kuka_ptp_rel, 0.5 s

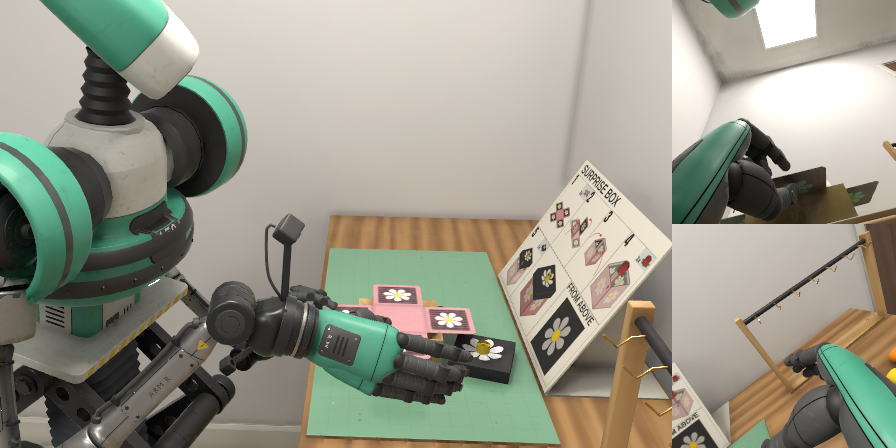R joints 13 20 -13 137 16 -62 83, 507 -74 233, 44 80 -40, 88 -48 2, 96, tips 15 -12 123, 21 106 124, 4 106 125, -13 107 122, -28 104 102. L joints -38 12 -1 102 9 80 7, 289 234 64, 98 -14 14, 12 -11 -99, 7, tips 15 -31 124, 15 -63 126, 6 -44 70, -10 -41 61, -22 -39 56. Torso joints 228. Camera 637 -758 654, -30 88 -37, 94 33 1

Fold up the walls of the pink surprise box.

R: PTP_REL {A1 -0.03, A2 0.00, A3 0.00, A4 0.07, A5 -0.03, A6 -0.02, A7 0.01}
L: PTP_REL {A1 -2.72, A2 0.72, A3 0.42, A4 2.46, A5 -0.44, A6 -1.99, A7 -0.48}
L: GRIP(7.8)
L: SET_middle({middle_x 0.1, middle_y 0.3, middle_z 3.2})
L: SET_ring({ring_x 0.1, ring_y 1.5, ring_z 2.5})
L: SET_little({little_x -0.2, little_y 0.2, little_z 2.7})
